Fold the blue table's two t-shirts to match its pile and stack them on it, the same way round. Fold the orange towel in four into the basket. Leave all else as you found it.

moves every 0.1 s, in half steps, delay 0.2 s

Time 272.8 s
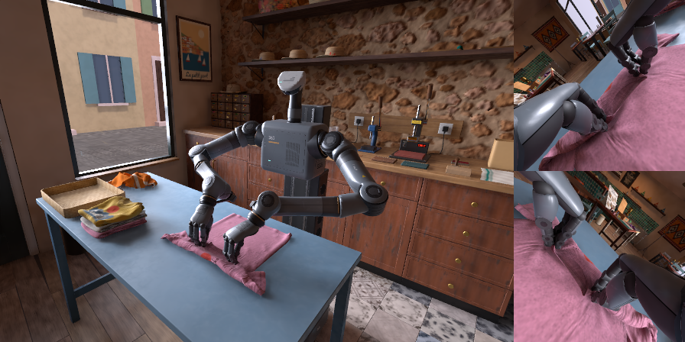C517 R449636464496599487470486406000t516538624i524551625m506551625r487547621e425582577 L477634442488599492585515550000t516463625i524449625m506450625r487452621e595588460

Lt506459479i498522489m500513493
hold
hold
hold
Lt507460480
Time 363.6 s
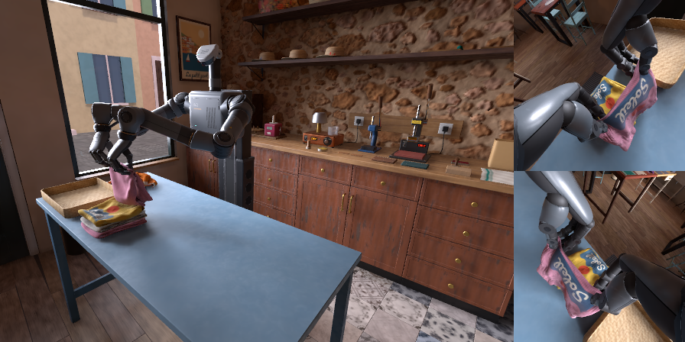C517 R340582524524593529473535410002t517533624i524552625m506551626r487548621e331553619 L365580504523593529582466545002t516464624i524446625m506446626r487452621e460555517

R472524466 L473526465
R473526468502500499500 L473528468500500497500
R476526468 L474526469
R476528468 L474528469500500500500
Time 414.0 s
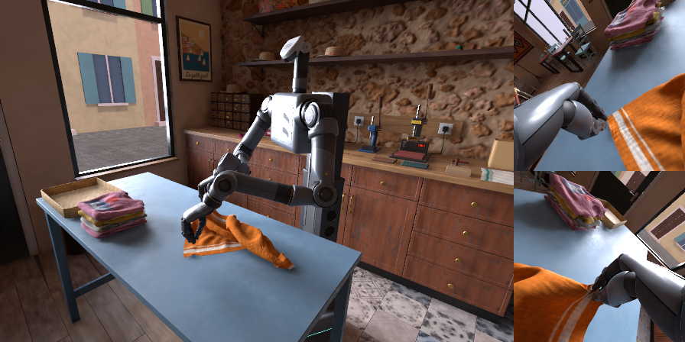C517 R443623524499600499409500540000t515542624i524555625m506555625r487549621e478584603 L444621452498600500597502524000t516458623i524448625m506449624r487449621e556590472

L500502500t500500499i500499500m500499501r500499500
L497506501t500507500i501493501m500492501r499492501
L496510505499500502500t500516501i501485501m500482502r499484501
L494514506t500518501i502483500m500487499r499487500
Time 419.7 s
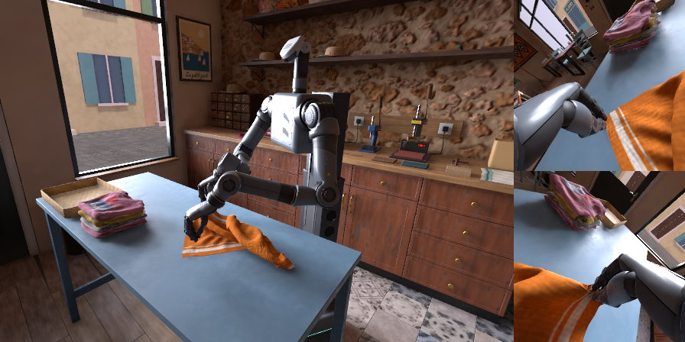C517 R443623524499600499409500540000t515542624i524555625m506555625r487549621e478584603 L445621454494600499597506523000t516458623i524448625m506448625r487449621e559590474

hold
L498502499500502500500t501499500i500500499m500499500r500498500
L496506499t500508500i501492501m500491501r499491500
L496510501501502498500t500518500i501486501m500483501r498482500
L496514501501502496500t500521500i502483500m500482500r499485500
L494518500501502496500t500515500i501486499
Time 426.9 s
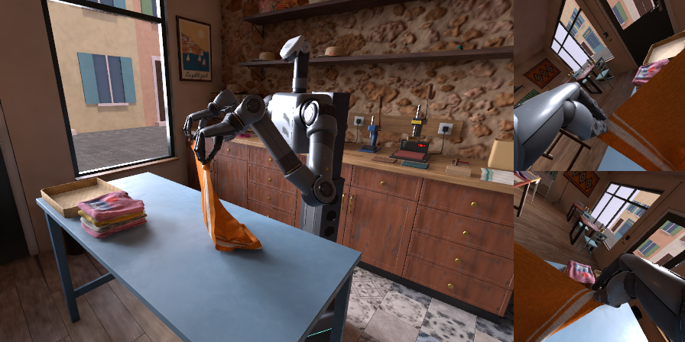C517 R429545531472596490411470465000t514542624i524555624m506555625r487549621e454557620 L456546455471595492593530521000t516464624i524450625m506450626r487452621e545580457

R497478503501494503500 L503474497
R497494503
hold
hold
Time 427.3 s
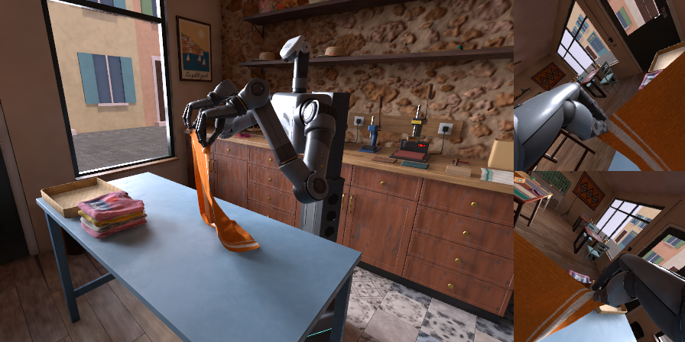C517 R428539531470595489414468460000t514542624i524555625m506555625r487549621e453554620 L456539455469595491592532522000t516464624i524450625m506450626r487452621e542577455

hold
R499502504500502500500
hold
R497502501 L502502494
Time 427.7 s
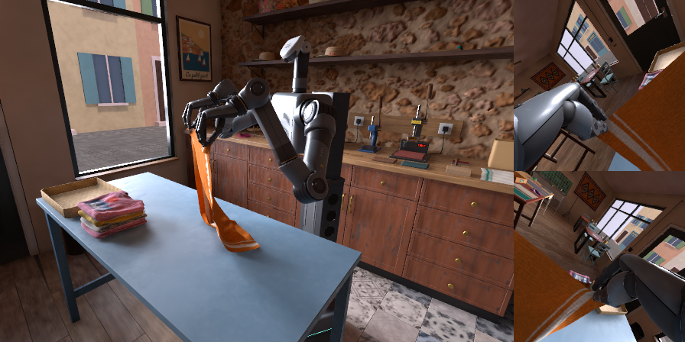C517 R428539531470595489414468460000t514542624i524555625m506555625r487549621e453554620 L456539456469595491592532522000t516464624i524450625m506450626r487452621e542577455

B500500505
B500500516
B500500531
R500502500 L503502493 B500500546
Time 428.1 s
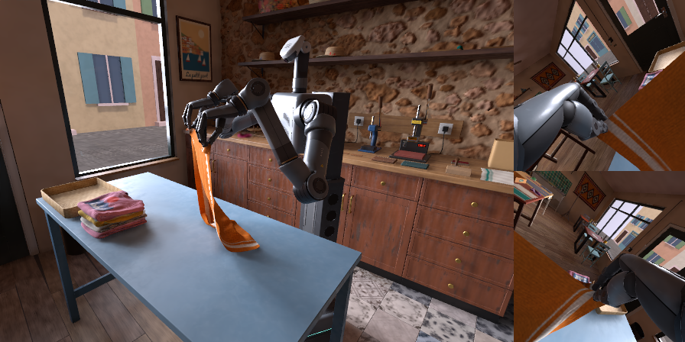C517 R428539530470595489414468459000t514542624i524555625m506555625r487549621e452554618 L457539455469595491592532522000t516464624i524450625m506450626r487452621e543577455

B500500557
R501502498 L504502491 B500500564
R500500500500500500500 B500500569
B500500573
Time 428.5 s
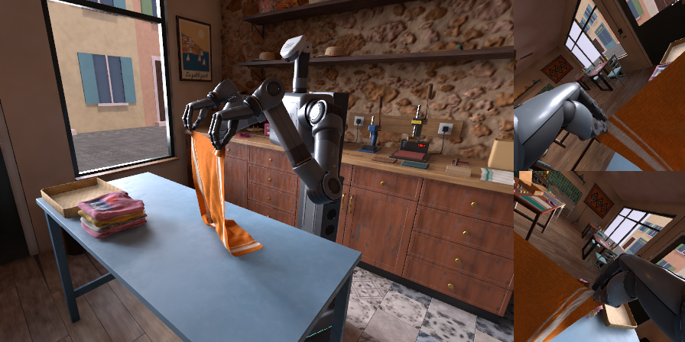C517 R434539512472595484421468447000t514542624i524555625m506555625r487549621e444554600 L473539442471595486588532535000t516464624i524450625m506450626r487452621e561577455

L502500497 B500500575
B500500573
B500500568
B500500560
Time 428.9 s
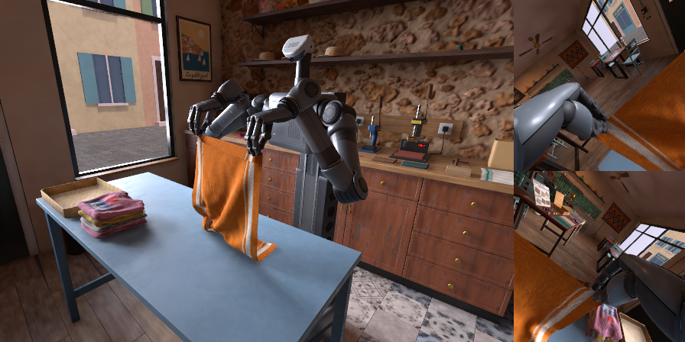C517 R450539484477595478437468429000t514542624i524555625m506555626r487549621e438554575 L505539425475595480576532556000t516464624i524450625m506450626r487452621e584577459

B500500550
R493502504 B500500538
B500500524
L499502498 B500500511
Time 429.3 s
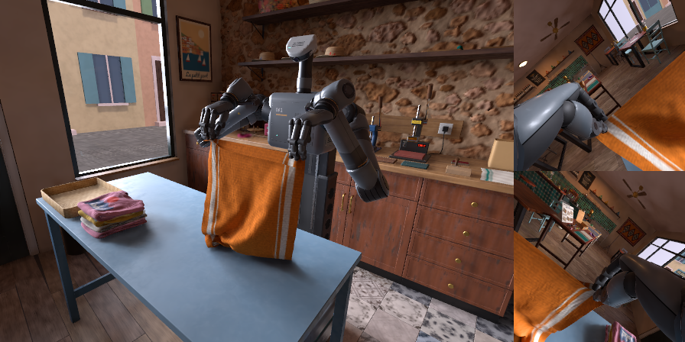C517 R462539469480595475448468421000t515542624i524556625m506555626r487549621e437554556 L526539419478595476567532566000t516464624i524450625m506450626r487452621e600577464

R492502503 B496500502
B489500499
R498502507 L503500500 B479500498
B470500499
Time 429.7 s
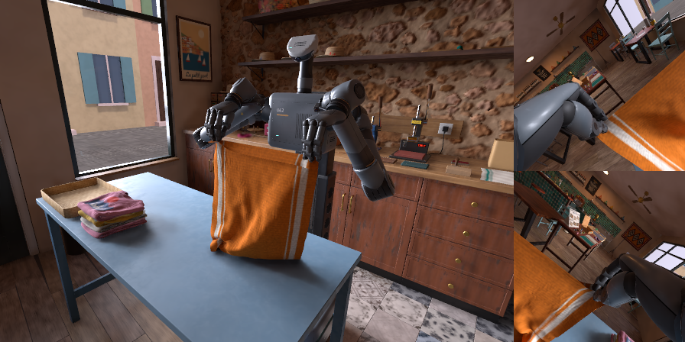C517 R465540467482595474450468419000t515542624i524556625m506555626r487549621e438554556 L531540420479595476565532569000t516464624i524450625m506450626r487452621e603577467

B462500500
R500498507 B454500500
B447500500
B442500500
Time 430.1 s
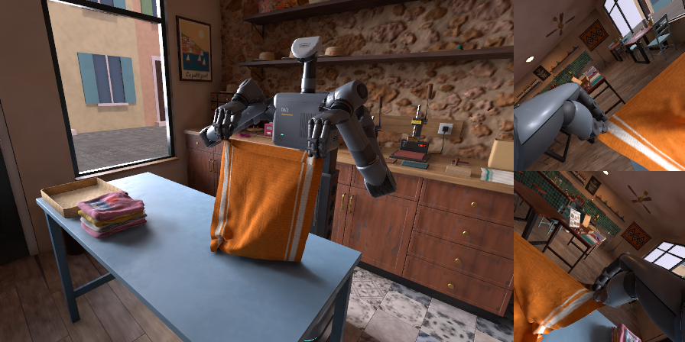C517 R476539481481595474450468419000t515542624i524556625m506555626r487549621e448554569 L541539433479595476565532568000t516464624i524450625m506450626r487452621e612577480

B438500500
B434500500
B432500500
B432500500
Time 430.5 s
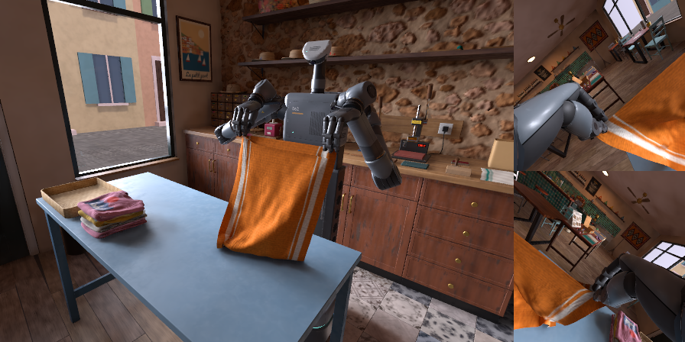C517 R492539503481595474450468419000t515542624i524556625m506555626r487549621e464554591 L557539455479595476565532568000t516464624i524450625m506450626r487452621e629577501

B433500500
B434500500
B438500500
B443500500
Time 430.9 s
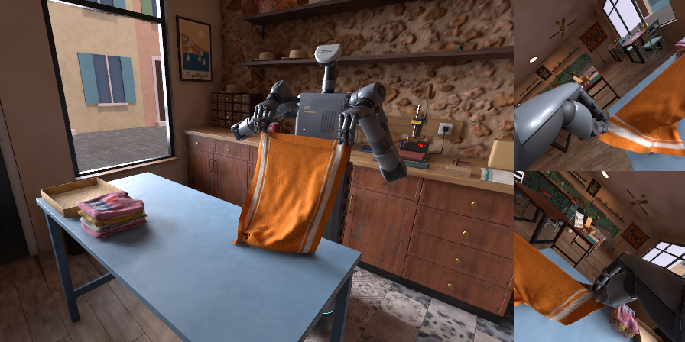C517 R510539527481595474450468419000t515542624i524556625m506555626r487549621e482554614 L575539478479595475565532568000t516464624i524450625m506450626r487452621e647577525

B448500500
B455500500
B463500499
B471500499
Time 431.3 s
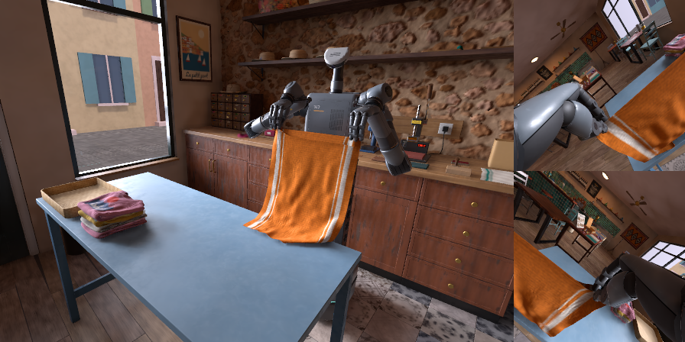C517 R525539545481595474450468419000t515542624i524556625m506555626r487549621e497554633 L590539497479595475565533568000t516464624i524450625m506450626r487452621e661577543

B480500500
B490500500
hold
hold
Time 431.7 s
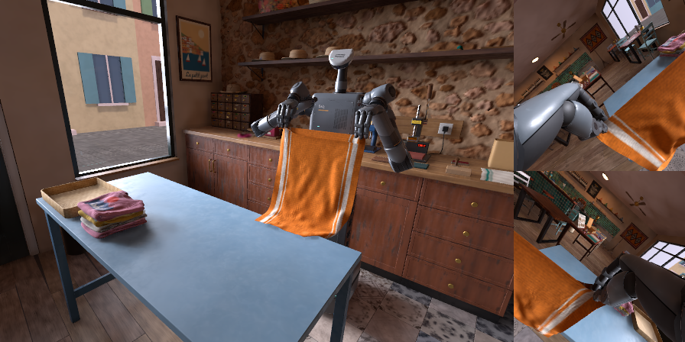C517 R530539553481595474450468419000t515542624i524556625m506555626r487549621e502554640 L595539505479594475565533568000t516464624i524450625m506450626r487452621e666577551

hold
hold
hold
hold
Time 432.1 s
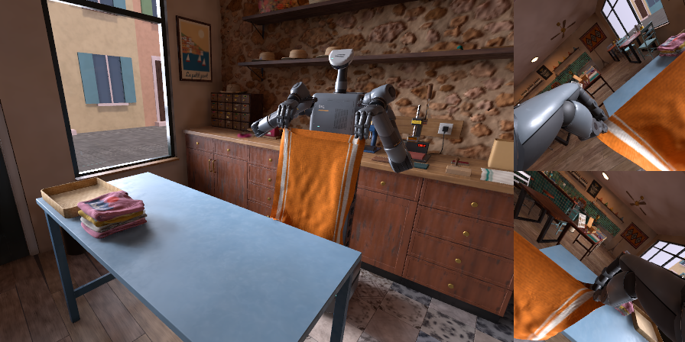C517 R529539552481595474450468419000t515542624i524556625m506555626r487549621e502554640 L594540504479595476565532568000t516464624i524450625m506450626r487452621e666577551

hold
hold
hold
hold
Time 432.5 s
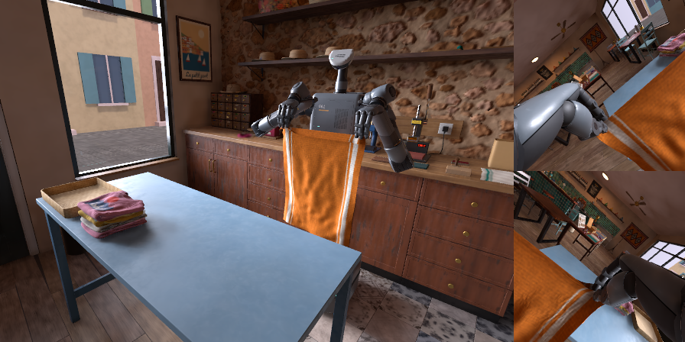C517 R530539552481595474450468419000t514542624i524556625m506555626r487549621e502554640 L595539504479595476565532568000t516464624i524450625m506450626r487452621e666577551

R501498502500500500500 L501498502500500500500
hold
hold
hold
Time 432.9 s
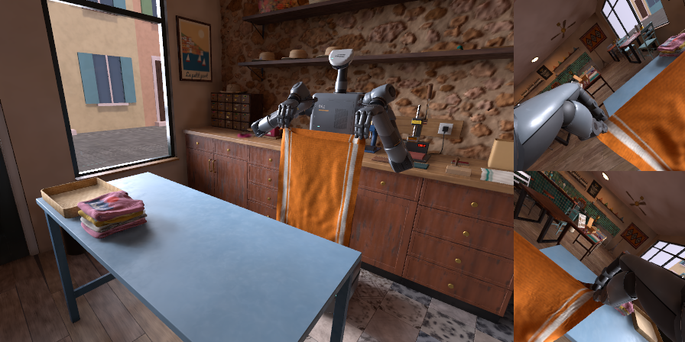C517 R530539552481595474451468419000t514542624i524556625m506555626r487549621e502554640 L595539505479595475565533568000t516464624i524450625m506450626r487452621e666577550

hold
hold
hold
hold
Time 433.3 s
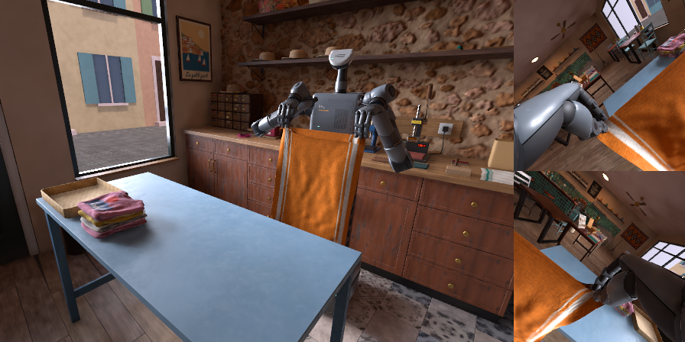C517 R530539552481595474451468419000t514542624i524556625m506555626r487549621e502554640 L594539504479595476565532568000t516464624i524450625m506450626r487452621e666577550

hold
hold
hold
hold
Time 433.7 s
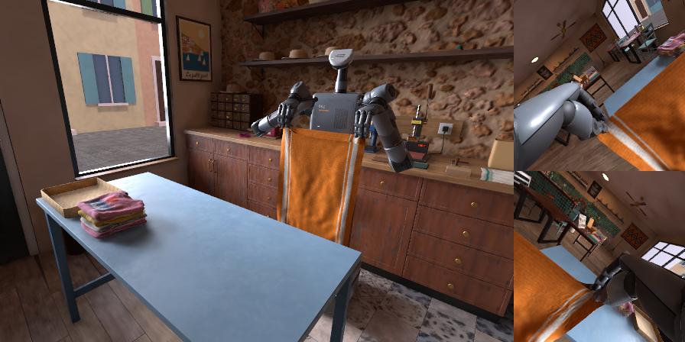C517 R530539552481595474451468419000t514542624i524556625m506555626r487549621e502554640 L594539504479595476565533568000t516464624i524450625m506450626r487452621e666577550

hold
hold
hold
hold
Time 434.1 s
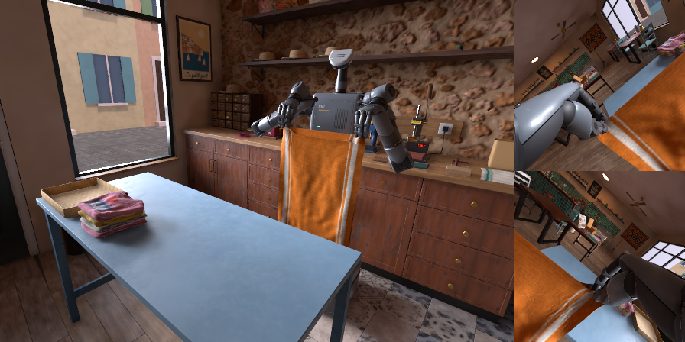C517 R530539552481595474451468419000t514542624i524556625m506555626r487549621e502554640 L594539504479595476565533568000t516464624i524450625m506450626r487452621e666577550

hold
hold
hold
hold
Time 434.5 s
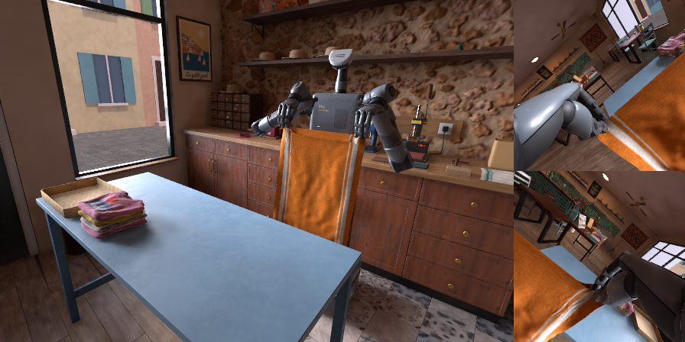C517 R530539552481595474451468419000t514542624i524556625m506555626r487549621e502554640 L594539504479595476565533568000t516464624i524450625m506450626r487452621e666577550

hold
hold
hold
hold
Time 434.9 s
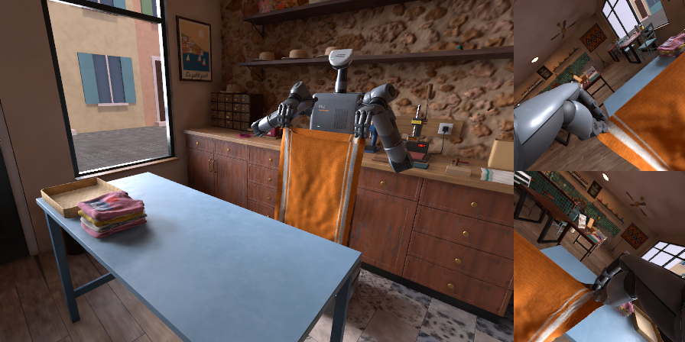C517 R530539552481595474451468419000t514542624i524556625m506555626r487549621e502554640 L594539504479595476565533568000t516464624i524450625m506450626r487452621e666577550

hold
hold
hold
hold
